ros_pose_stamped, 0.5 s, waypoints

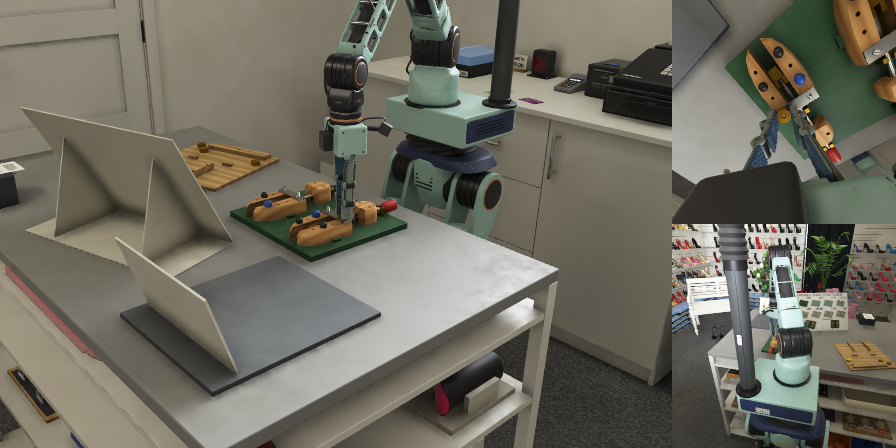R 532 207 75, 1 1 -100, -39 -92 -2, 22. Base. Camera 1462 1218 638, -61 -68 -40, -75 66 1
pose: {position: {x: 0.5325, y: 0.2069, z: 0.0747}, orientation: {x: -0.980, y: 0.199, z: -0.003, w: 0.007}}
gripper: {position: 0.0223}
base: {forward: 0.0000, left: 0.0000, turn_left: 0.000}

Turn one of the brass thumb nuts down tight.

pose: {position: {x: 0.5316, y: 0.2081, z: 0.0737}, orientation: {x: -0.753, y: 0.657, z: 0.006, w: 0.007}}
gripper: {position: 0.0125}
base: {forward: 0.0000, left: -0.0001, turn_left: 0.000}
